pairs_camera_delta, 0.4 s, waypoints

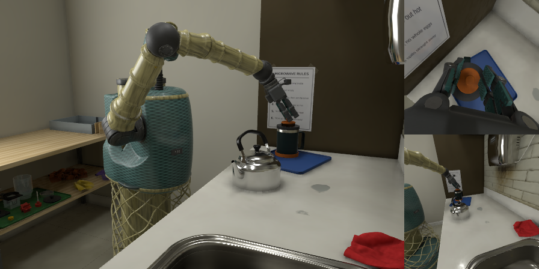R 386 -87 1443, 57 81 16, -2 21 -98, 44. Camera 407, 0 -98 -21

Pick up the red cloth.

position x=-1 y=-9 z=-2
